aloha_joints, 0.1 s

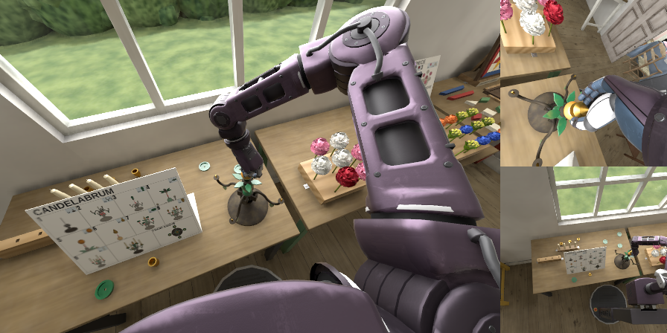R joints 109 17 -127 101 116 -76 -154, 428 -66 301, 20 18 -96, -71 -65 -27, 32, tips 13 17 105, 20 62 105, 6 61 105, -8 34 55, -18 33 50. Torso joints 843. Base. Camera 122 -16 754, 56 -11 -82, -19 -98 0
[1.898, 0.297, -2.216, 1.759, 2.016, -1.326, -2.684, 0.40, 0.013, 0.017, 0.105, 0.020, 0.062, 0.105, 0.006, 0.061, 0.105, -0.008, 0.034, 0.055, -0.018, 0.033, 0.050, 0.843, 0.000, 0.000, 0.000]

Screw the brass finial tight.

[1.895, 0.299, -2.216, 1.752, 2.024, -1.324, -2.669, 0.31, 0.013, 0.023, 0.105, 0.020, 0.058, 0.105, 0.006, 0.056, 0.105, -0.008, 0.034, 0.055, -0.018, 0.033, 0.049, 0.843, 0.000, 0.000, 0.000]
